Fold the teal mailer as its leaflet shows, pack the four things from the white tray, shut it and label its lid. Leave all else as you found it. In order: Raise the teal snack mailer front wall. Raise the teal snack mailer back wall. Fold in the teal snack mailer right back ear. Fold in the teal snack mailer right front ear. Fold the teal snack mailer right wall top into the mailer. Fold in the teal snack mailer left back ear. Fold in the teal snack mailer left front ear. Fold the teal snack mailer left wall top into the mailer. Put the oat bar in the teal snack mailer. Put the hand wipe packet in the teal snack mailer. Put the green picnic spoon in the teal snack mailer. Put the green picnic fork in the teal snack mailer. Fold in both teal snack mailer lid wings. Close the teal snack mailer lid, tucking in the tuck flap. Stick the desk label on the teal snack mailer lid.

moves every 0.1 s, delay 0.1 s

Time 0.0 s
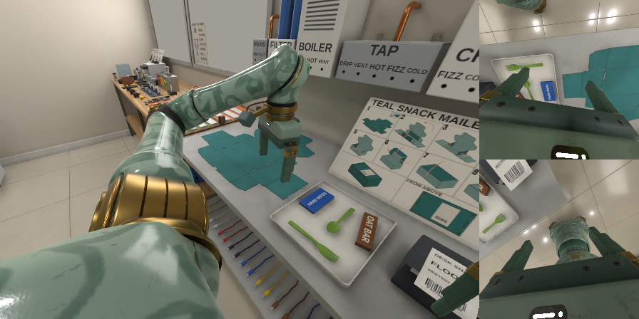C534 R561565257500600501532501405110e587522190 L521571348499600500469500595110e456545358 E572533

hold
R499496499e498492497 L499497499
R499490499e493477495 L499490499e498490499
R498481499501500499500e488465494 L498481499500500499500e497480499
R498474500e485459493 L498474499e496473498
R499473500e486462495 L498474499e496471498
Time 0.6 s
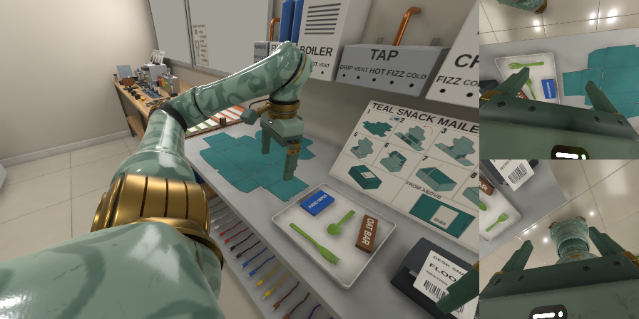C534 R563563257501600501532501405110e585514188 L524569349500600499469501595110e458543359 E572533

R500477499e488469496 L499477500e496471498
R500479499e489472496 L500479500e496470498
R500479500e489472497 L500479500e495468498
R500478500e489471497 L500478500e494464497
R501479500e489471498 L500477500e493459496
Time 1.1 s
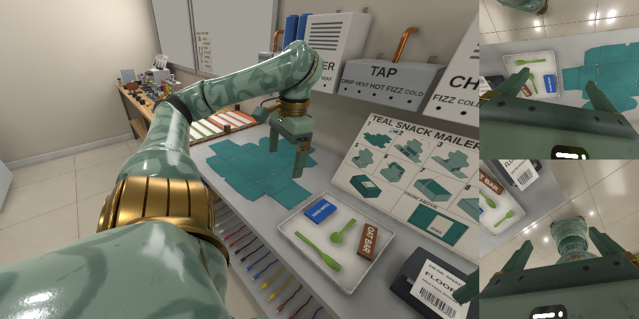C534 R569564259501600501532501405110e585510188 L530569351500600499469501595110e462538359 E572533

R501483500e490474498 L500482500e492456495
R501490500e493482499 L501490500500500500500e493458494
Re497492500 Le495469494
L500500500
L500500500500500500500
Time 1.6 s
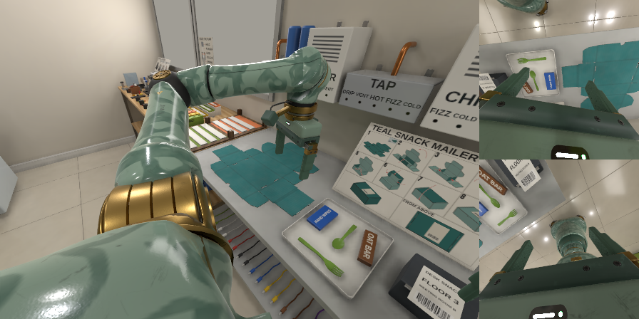C534 R572566260500600501532501405110e585509189 L533572352499600499469500595110e462527358 E572533

R500498500500500500500 L500499500
hold
B500501500
B500503501
B499507503
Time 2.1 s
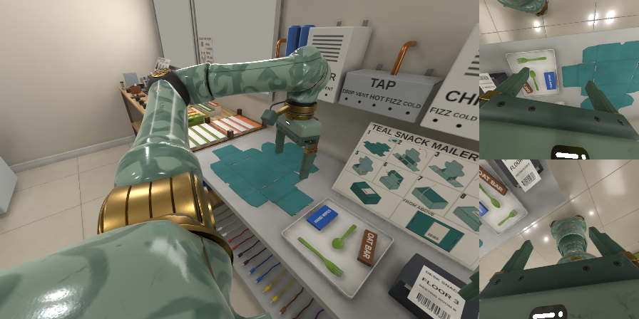C534 R573566261500600501532501405110e585509189 L533571352499600500469500595110e462527358 E572533

B499512504
B499517505
B498521507
B498525508
B498529509
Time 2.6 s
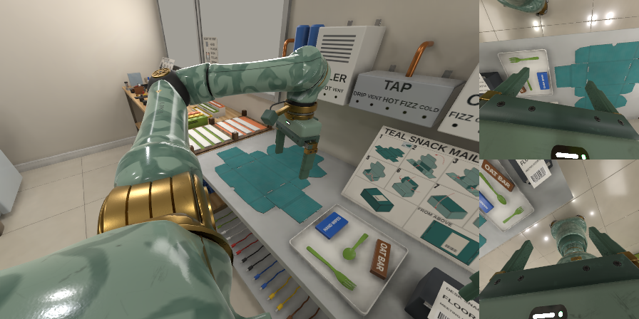C534 R573566261500600501532501405110e585509189 L533571352499600500469500595110e462527358 E572533

B497532510
B497536512
B497539513
B497542514
B496545515
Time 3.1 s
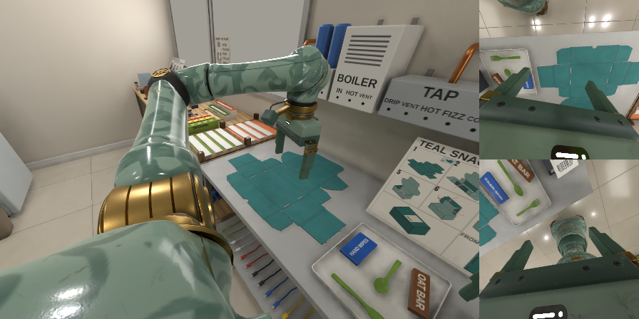C534 R573566261500600501532501405110e585509189 L533571352499600500469500595110e462527358 E572533

B496548515
B496550516
B495551517
B495552517
B495554517
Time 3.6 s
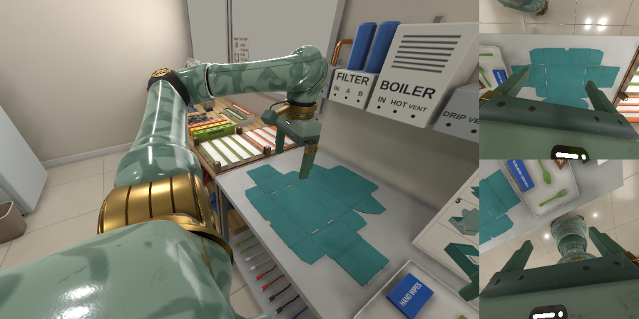C534 R573566260500600501532501405110e585509189 L533572352499600499469500595110e462527358 E572533

B495555518
B495555518
B496554518
B496554517
B495554517
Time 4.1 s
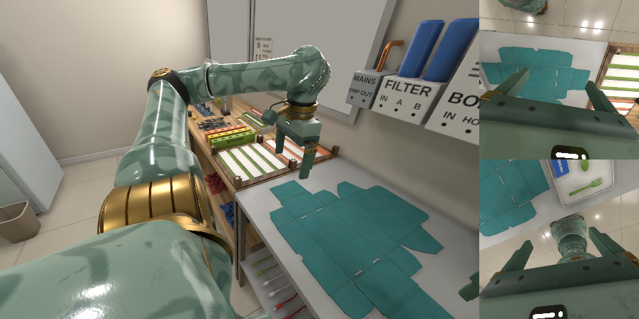C534 R573566261500600501532501405110e585509189 L533571352499600500469500595110e462527358 E572533

B495553517
B495552517
B496549516
B496547516
B496545515
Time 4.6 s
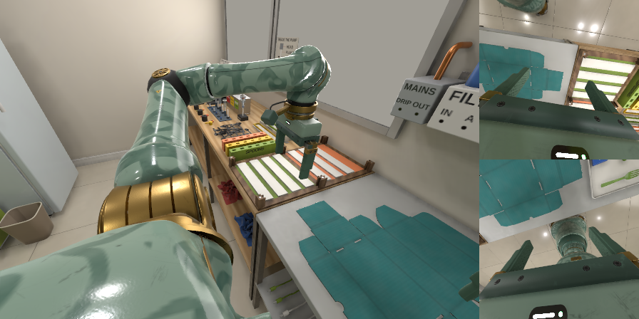C534 R573566260500600501532501405110e585509188 L533572352499600499469500595110e462527358 E572533

B497542513
L499499499 B497539512
B497535512
B497533511
B498529509
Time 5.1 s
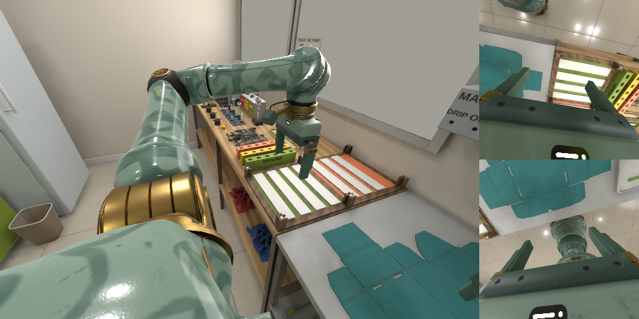C534 R573566260500600501532501405110e585509188 L533572352499600499469500595110e462527358 E572533

B498525508
B498520507
B499516505
B499512504
R500500499 B499507503
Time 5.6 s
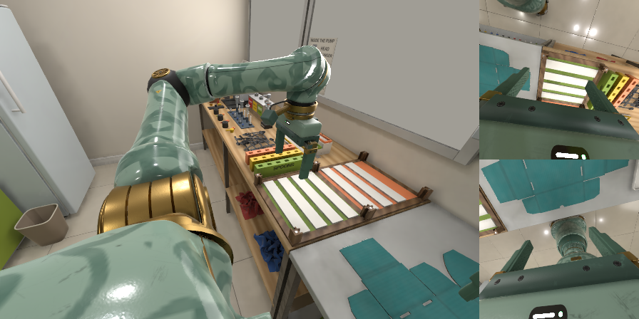C534 R573566260500600501532500405110e585509188 L533572352499600499469500595110e462527358 E572533

hold
hold
hold
hold
hold
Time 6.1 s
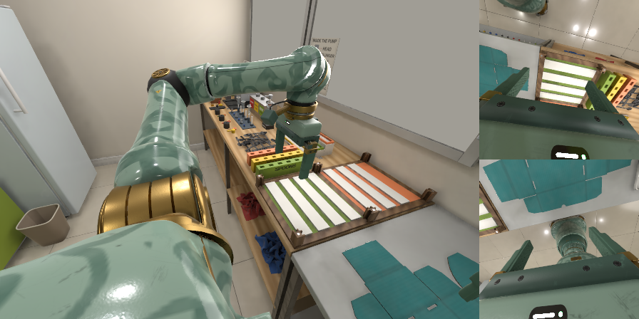C534 R573566260500600501532501405110e585509188 L533571352499600499469500595110e462527358 E572533

hold
hold
E494501
E475502
E447505
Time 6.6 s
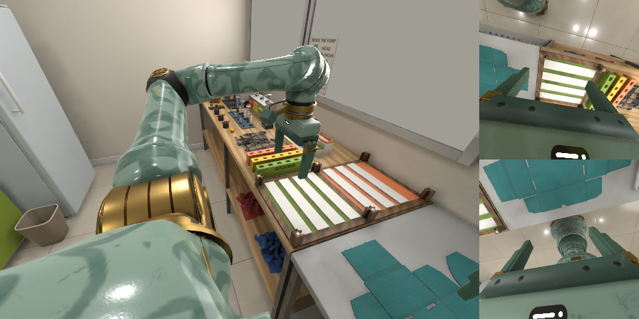C534 R572566262500600501535501406110e586509191 L529571353499600499466500594110e458527357 E570534

E415508
E386512
E362514
E347516
E339516
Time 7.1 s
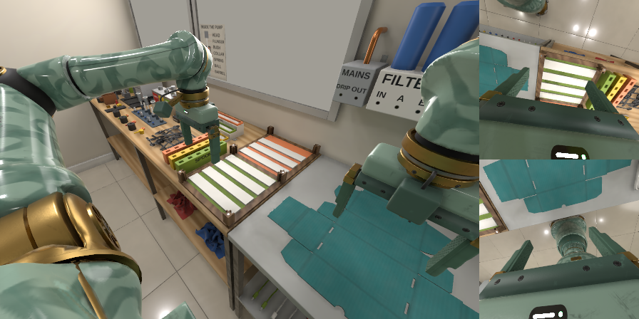C537 R540564296500600501581501442110e592508245 L454570347500600499419500559110e393526311 E536537

E342516
E353515
E373513
E400510
E434507
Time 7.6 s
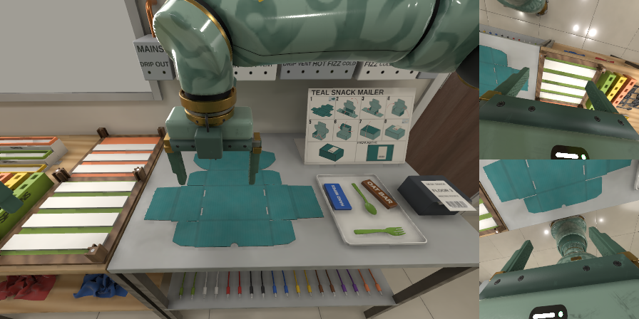C542 R482563305499600501599501513110e555506303 L385568284500600499401500488110e365524215 E493541

hold
hold
hold
hold
hold
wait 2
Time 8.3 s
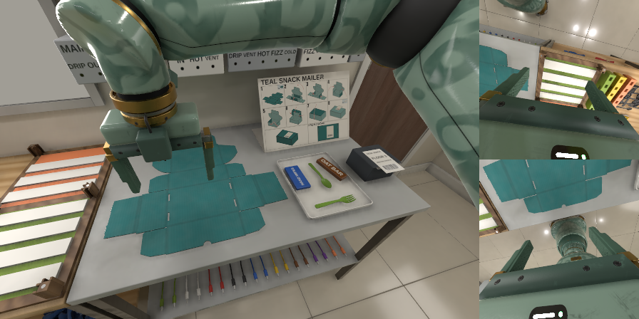C542 R473562302499600500597501525110e545506309 L379568269500600499403500476110e368524199 E486542

hold
R499500498499501501500
R496501495496504503500e502503502
R492502492493507506500e502505503
R489501489490509508500e506506504
R486500486486512509500e507508505
R482498484483516511500e507513507
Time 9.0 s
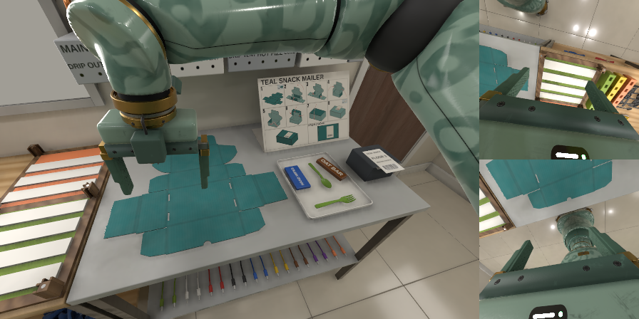C542 R469563298490599489598512513110e547508311 L379568269500600499403500476110e368524199 E486542

R479495482479520512500e508516508
R476490481474524513500e511516508
R472483483469528513500e512516508
R471477486465531512500e513518508
R470470493460534511500e515524509
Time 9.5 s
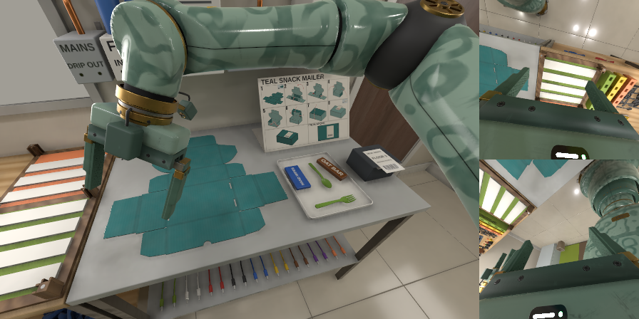C542 R456558289459581458589526463110e552516315 L379568269500600499403500476110e368524199 E486542

R469463504454537510500e516527509
R471458517448538509500e517525507
R476458530443539507500e518526506
R481459546439540505500e519528505
R489467563435539504500e519530504
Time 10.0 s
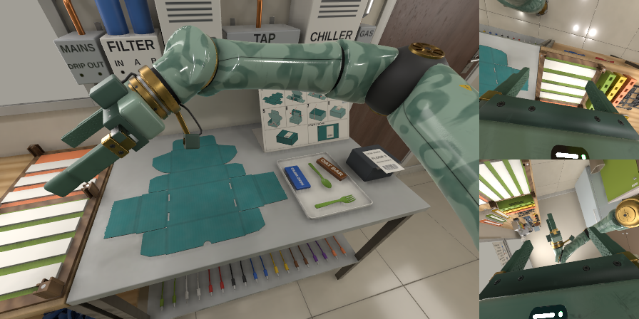C542 R441538296417527451541470414110e560529318 L379568269500600499403500476110e368524199 E486542

R498477578431539505500e521529502
R508492588428538506500
R520509593428537506500
R531529593428537507500
R541547589429537508500
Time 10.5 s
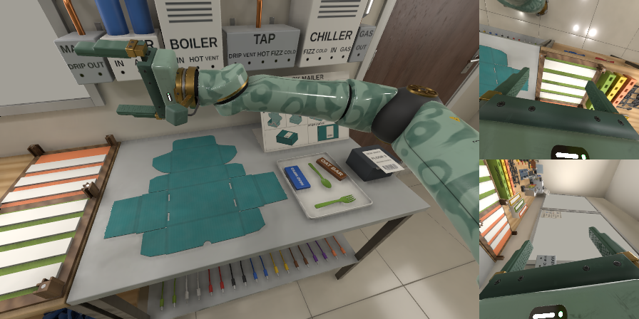C542 R444533340401493511507400496110e570543318 L379568269501600499403500476110e368524199 E486542

R549561577433537509500e519526495
R557571565436538508500
R563576550442538507500
R566577535448538506500
R566573522455536504500
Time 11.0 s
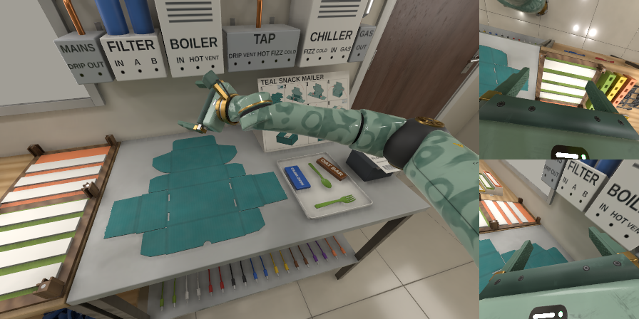C542 R471567375427528563547454575110e580555315 L379568269501600499403500476110e368524199 E486542

R565567513461534501500
R562558505468532499500
R557548498473528497500
R554541494477525496500
R547532492481521496500e510506495
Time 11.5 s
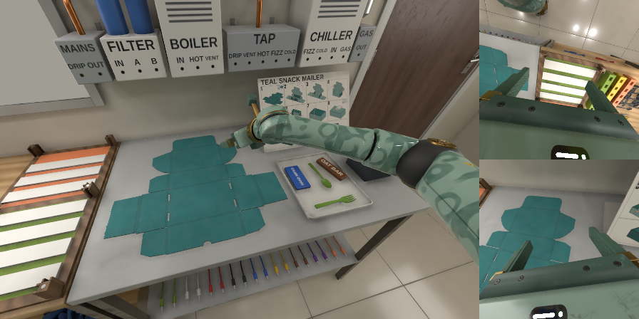C542 R503598379465569563586497551110e588560311 L379568269501600499403500476110e368524199 E486542

R540526491485517496500e508507495
R533521492488514496500e506505496
R524514493491511497500e504502497
R517509494494507498500e502502498
R509504497497504498500
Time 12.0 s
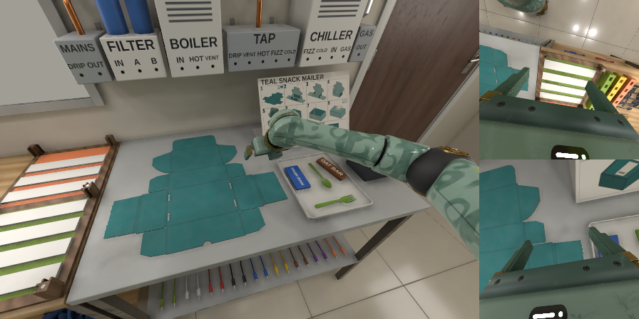C542 R521610376485584552596501527110e591563309 L379568269500600499403500476110e368524199 E486542

hold
hold
R500499500
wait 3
L500500500
L499501501501500500500
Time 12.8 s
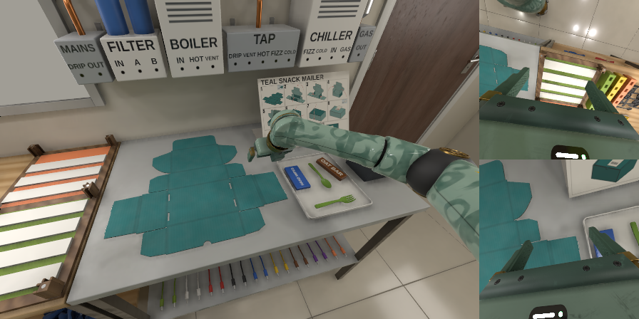C542 R522610375487585551597500525110e591563309 L379568269501600499403500476110e368524199 E486542

L498503503502499500500
L497505506503498500500e499505500
L496507508505498499500e500503498
L495508511506498499500e499507498
L493510514508497500500e498512499
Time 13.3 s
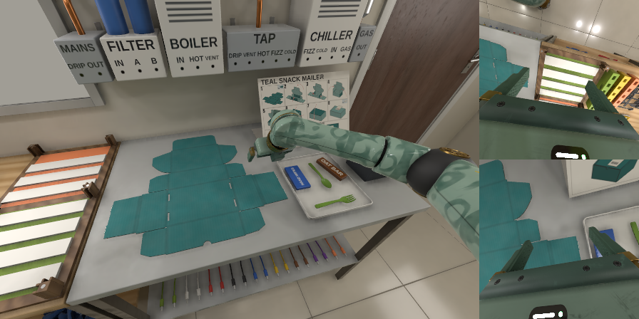C542 R522610375487585551597500525110e591563309 L377571273501600506404503473110e367526198 E486542

L491513517509497500500e498512498
L490513520511497500500e498515499
L490514523512498501500e498516500
L489516527514498502500e498519501
L488516530515499503500e498520501
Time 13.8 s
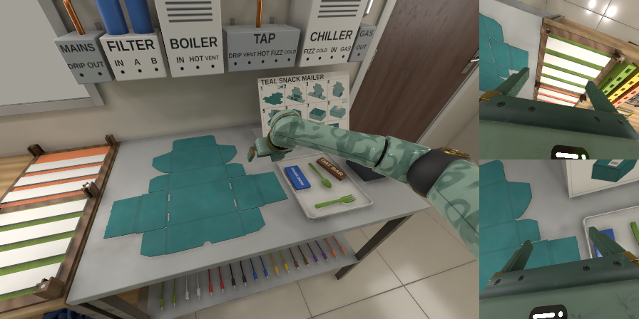C542 R522610375487585551597500525110e591563309 L371579284500597525405507470110e366533198 E486542

L488516534517501504500e498521503
L489515537518502505500e499523504
L490513541520504506500e499523505
L493511543521506508500e500522508
L496508545522509511500e501521510
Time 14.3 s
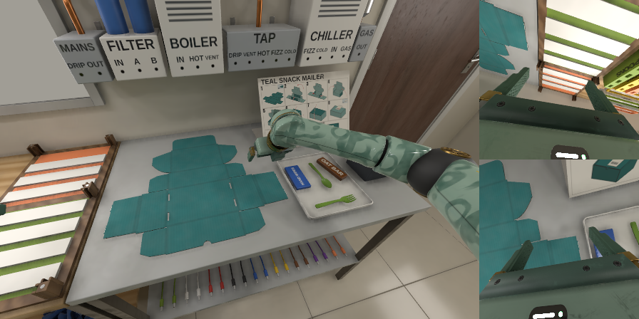C542 R522610375487585551597500525110e591563309 L366587303493584554403507477110e366546201 E486542

L501502545523512514500e501518511
L506500544523514517500e501518511
L511494545523517521500e502519514
L518488542523520525500e503518515
L524483538522522529500e503516516
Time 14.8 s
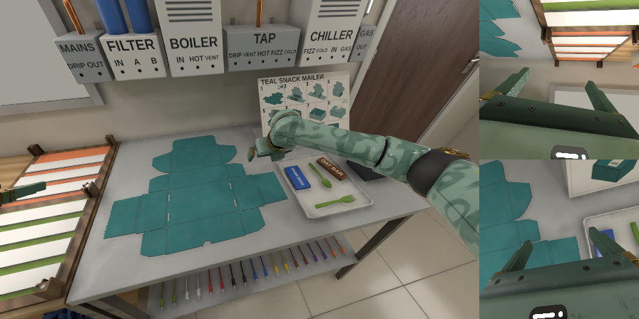C542 R522610375487585551597500525110e591563309 L369587327491553585403477503110e367557208 E486542

L528478534522524535500e503513517
L533475531522525540500e503511517
L539474526522525544500e504510518
L544474521522525548500e504509518
L548477515523525550500e504507518
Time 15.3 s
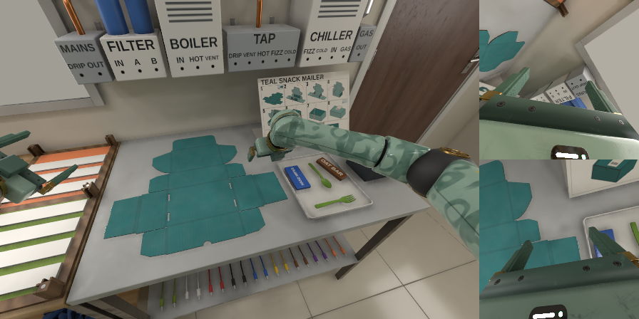C542 R522610376487585551597500525110e591563309 L387575343509516598451415518110e368563218 E486542

L553482511523525552500
L557488506523524553500
L560495501524525554500
L559504496524525553500
L557512492524526553500e505501520
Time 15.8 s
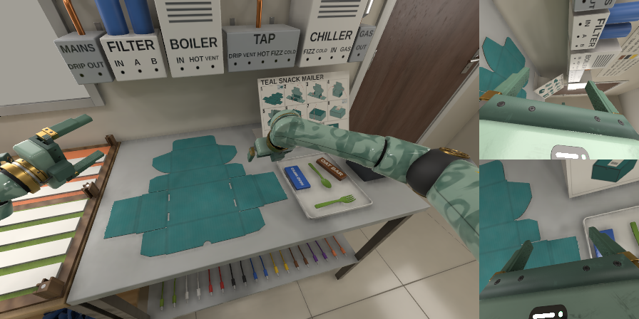C542 R522610375487585551597500525110e591563309 L417571346546503589546414479110e370564228 E486542

L553519490524527552500
L546526488523527551500
L539532486523527550500
L530537486522528550500
L520539487520528549500e506494519
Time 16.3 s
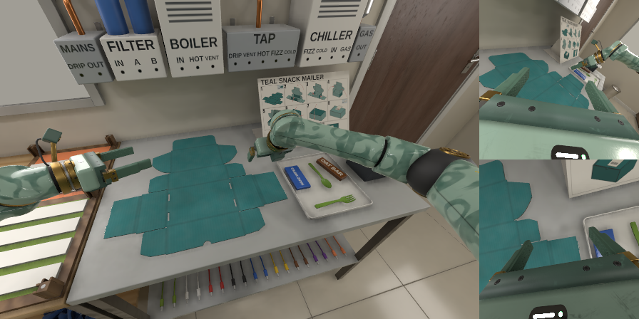C542 R522610375487585551597500525110e591563309 L440585340572529564567496426110e373562238 E486542

L511540489519527547500e506494518
L502539492517526545500e506493517
L494536495516526543500e505491517
L487532497514525542500e505490516
L481528500512524541500e506490515
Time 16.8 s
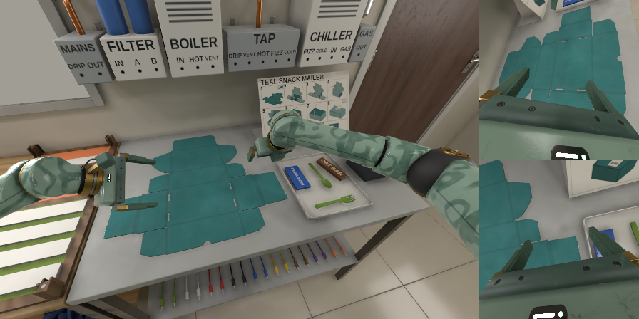C542 R522610375487585551597500525110e591563309 L440605336558568545502555416110e376558247 E486542

L476523503511522539500e506489514
L473518505509521537500e506490514
L471512506507519535500e505490512
L472507508506517532500e505491511
L472502509506515530500e505491510
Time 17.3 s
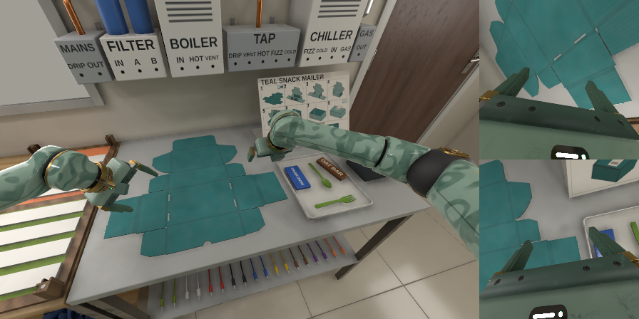C542 R522610375487585551597500525110e591563309 L426614339521588542437546437110e378554253 E486542

L473499509505513527500e505492509
L475496509504511525500e504492508
L478495508503509522500e504493507
L481493508502508519500e504494507
L484492507502507516500e503494505
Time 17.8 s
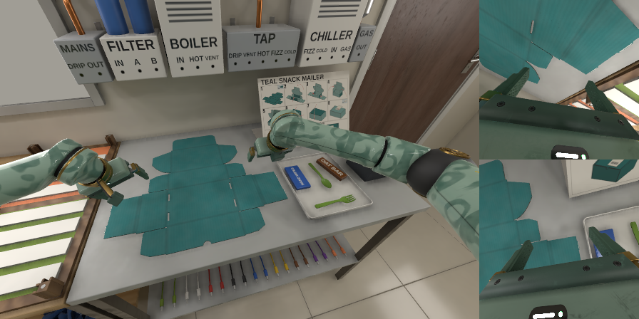C542 R522610375487585551597500525110e591563309 L413613344492588547412515455110e380550257 E486542

L487494505501505513500e502496504
L490494504501503510500e502497503
L493495503501502508500
L496497501
L499499500500501502500
